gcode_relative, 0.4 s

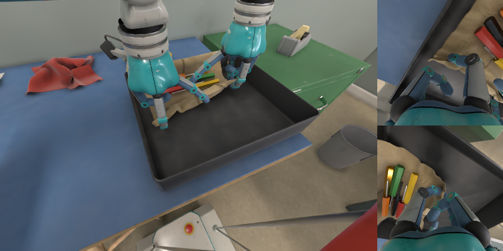R 369 -260 44, 0 0 -100, -94 34 0, 0, tips 0 -5 121, -17 0 79, 0 8 123, -98 0 107. L 356 -71 37, 0 0 -100, 98 -19 0, 45, tips 0 29 122, -17 0 79, 0 -29 123, -97 0 107. Base. Head -26 52. Camera 144 -33 254, 56 -27 -78, -44 -90 0

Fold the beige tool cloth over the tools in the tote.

T2 G91 G1 X-3.7 Y0.4 Z-16.1 A0.0 B0.0 C0.0 S46.4
